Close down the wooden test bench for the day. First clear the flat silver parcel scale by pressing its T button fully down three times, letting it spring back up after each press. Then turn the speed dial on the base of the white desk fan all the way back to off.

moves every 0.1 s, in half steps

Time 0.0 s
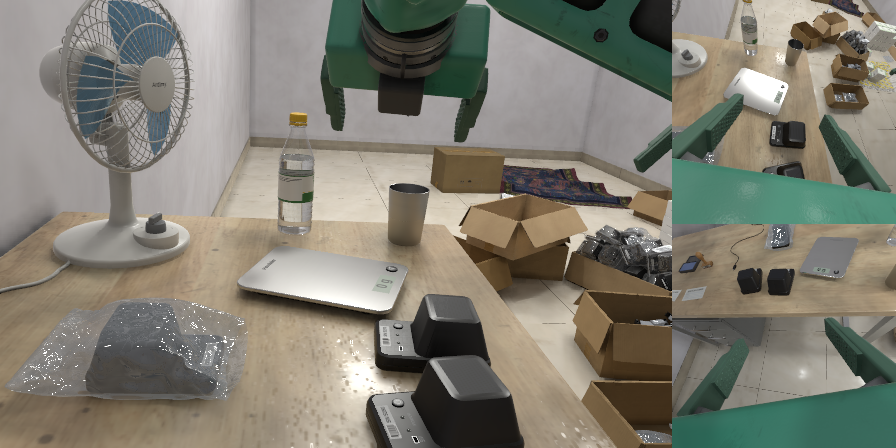C519 R611537420426562472466502594104e670498344 L518521382510557581599502487104e595512294

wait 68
B501500499
B509501489
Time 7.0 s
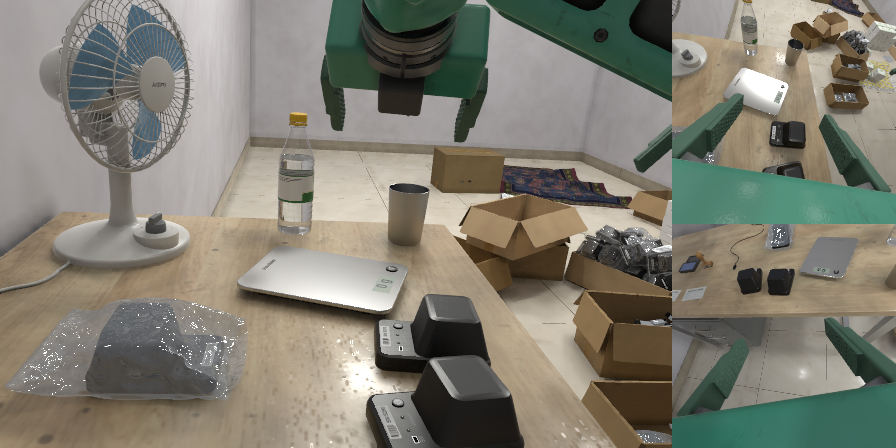C519 R611537420426562472466502594104e670498344 L518521382510557581599502487104e595512294

B523501471
B537502454
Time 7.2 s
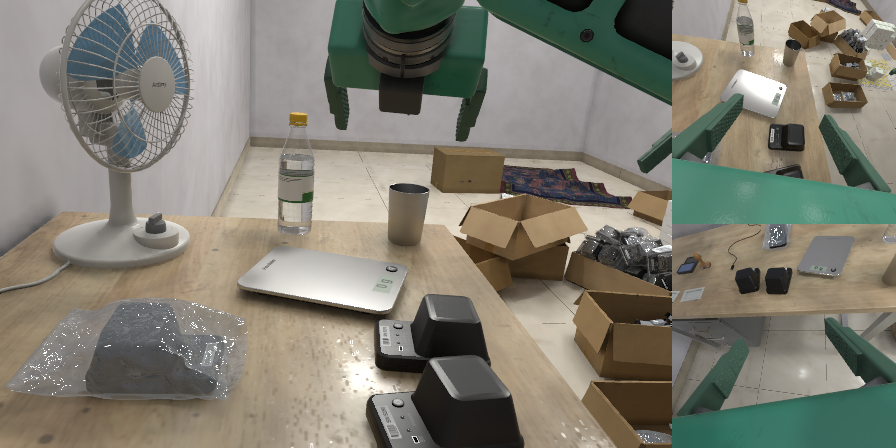C519 R614538423426562474469502595104e671498346 L520522388513558581599502484104e593512299

B544502447
B541502452
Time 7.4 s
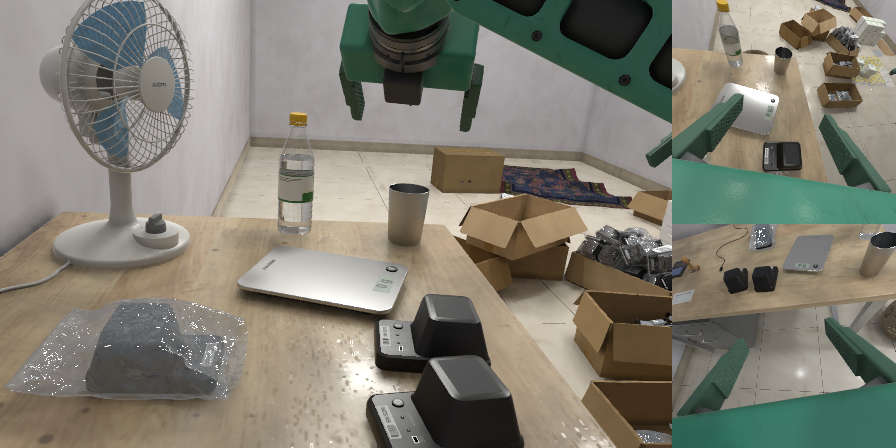C519 R621537433424562481476501597104e672498350 L524521405519557580597502476104e591512309

B528501466
hold
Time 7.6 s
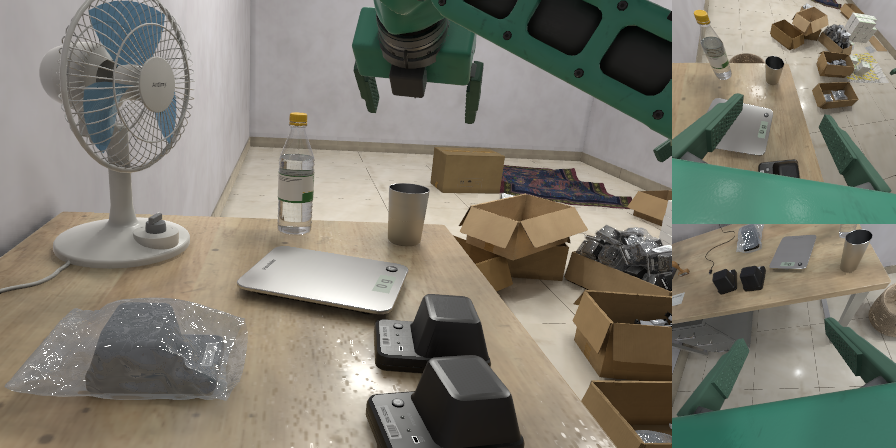C519 R626537439423562484481501598104e673498354 L528521416522557579596502472104e590512317

hold
hold
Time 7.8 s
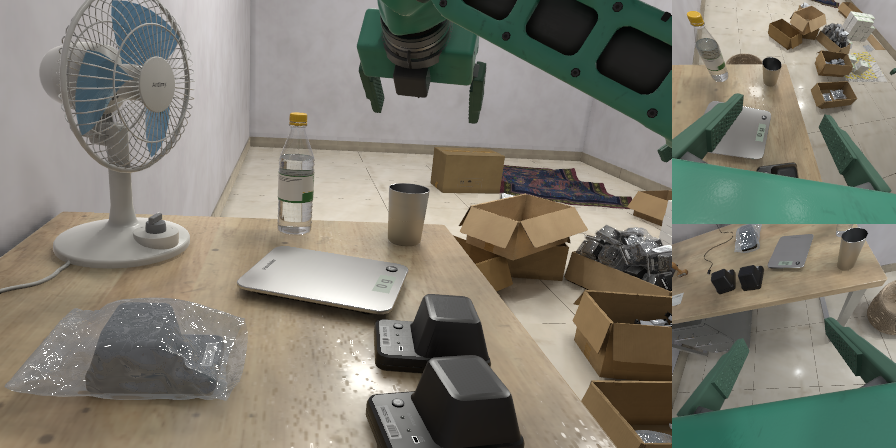C519 R628537439423562485482502598104e673498354 L530521417524557578595502470104e590512318

hold
hold
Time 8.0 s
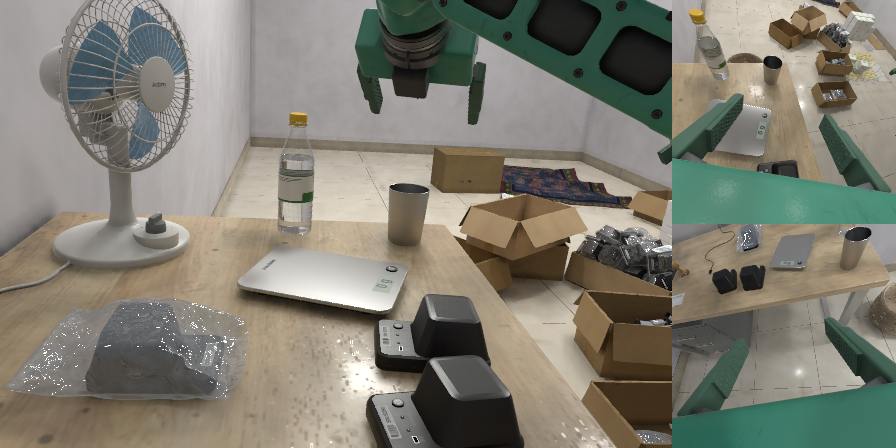C519 R627537439423562485482502598104e673498354 L529521417523557578595502470104e590512317

hold
hold
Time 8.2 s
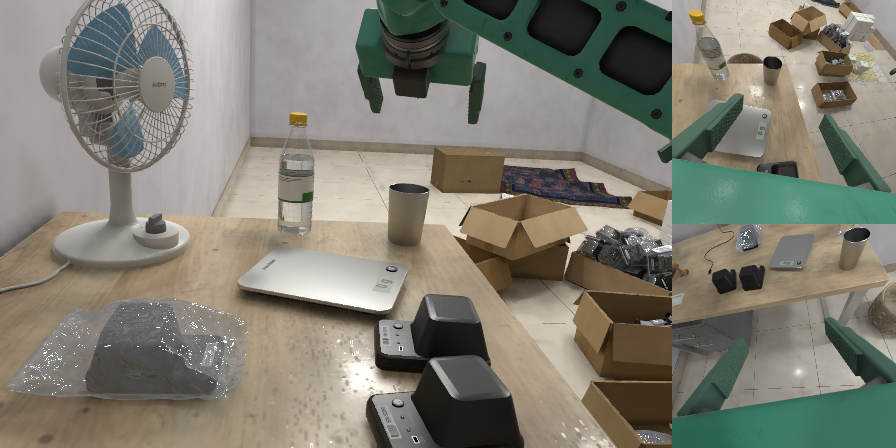C519 R627537439423562485482502598104e673498354 L529521417523557579595502470104e590512317

hold
L497524508496506501460
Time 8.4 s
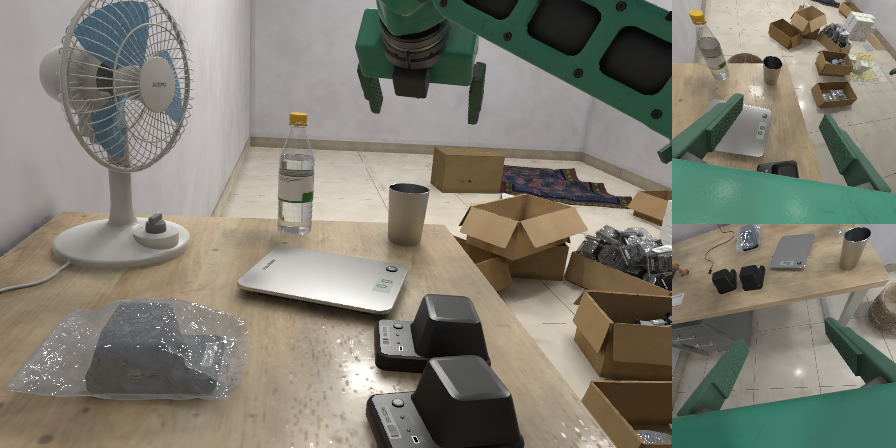C519 R627537439423562485482502598104e673498354 L529521417523557578595502470104e590512317

L493550517491512505460
L490582527487520508460
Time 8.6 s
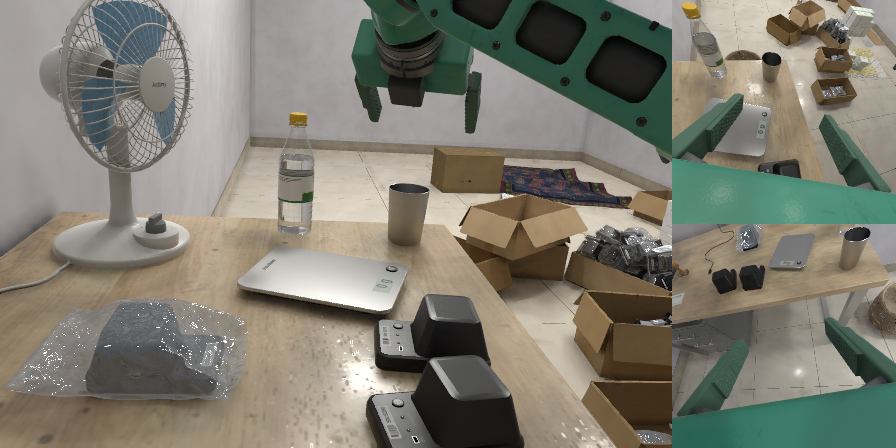C519 R627537439423562485482502598104e673498354 L529526418526560576594502467104e587514318

L487602532484526510500
L486616534482530509500
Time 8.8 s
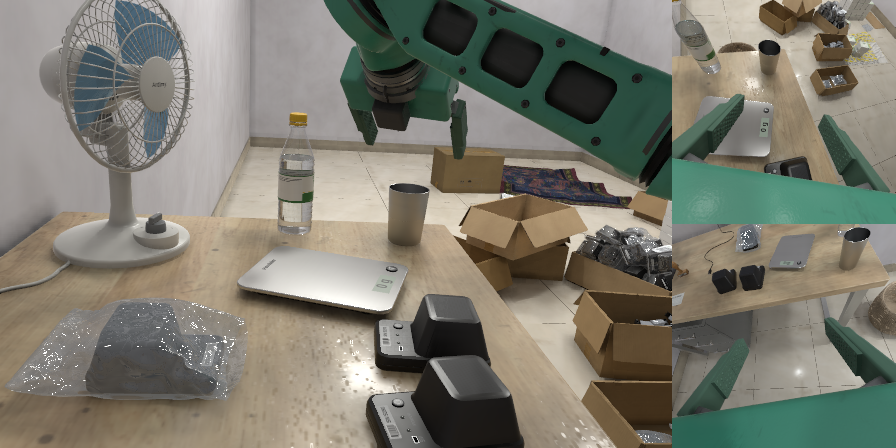C519 R627537439423562485482502598104e673498354 L528532420529563572592503461101e581517320

L484618536482530509460
L482620536480530511460
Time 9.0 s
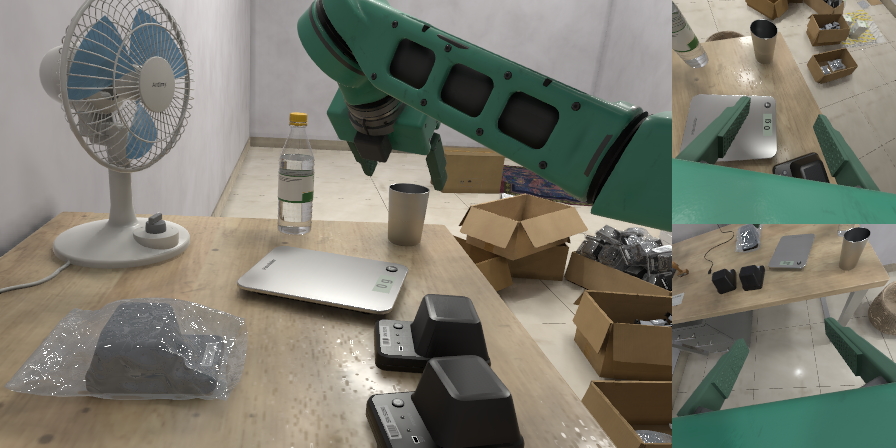C519 R627537439423562485482501598104e673498354 L526547425535569563586503449081e574521324

L482618536480528511460
L483616534482528511460
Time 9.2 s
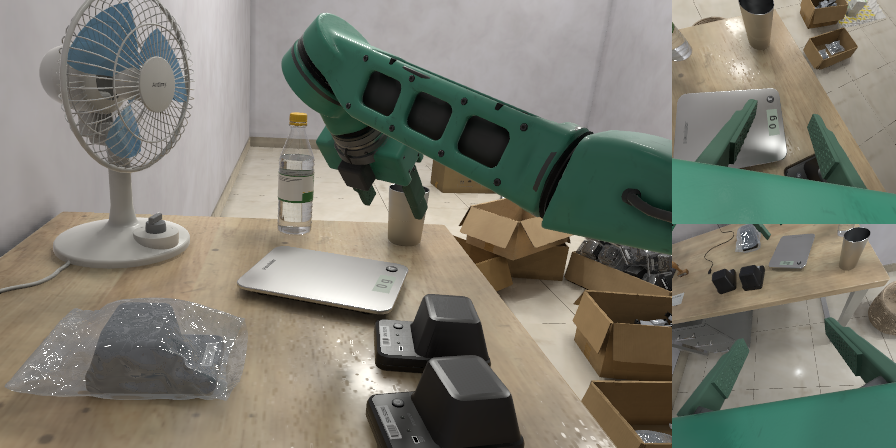C519 R627537439423562485482501598104e673498354 L525558428538574555581502441063e568523328

L483610532482528511460
L486588526486522510460
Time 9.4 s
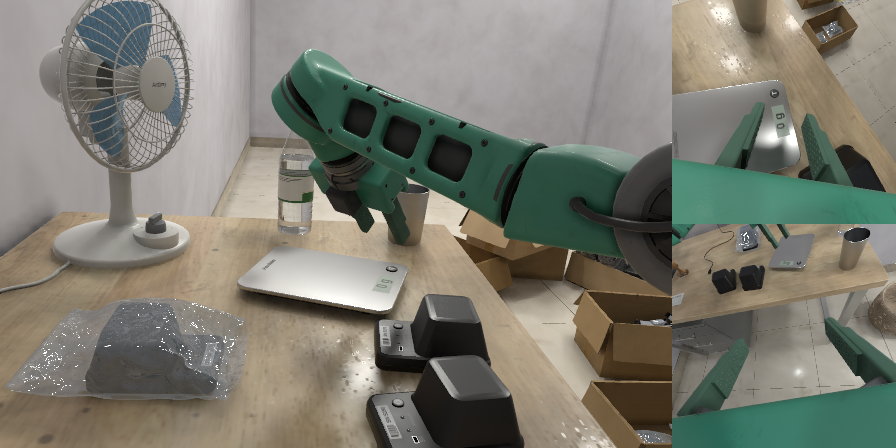C519 R627537439423562485482501598104e673498354 L523569432541578547574501433045e562525333

L489562518489516506460
L495534507495508503464
